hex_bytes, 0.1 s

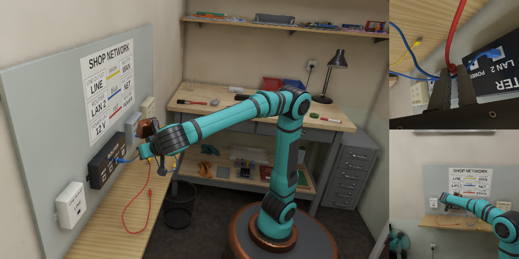R -149 544 867, -49 63 60, -79 -2 -62, 11. Camera 713, 3 44 90, 100 -7 0

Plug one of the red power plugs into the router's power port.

7D97D4830715809726FFB
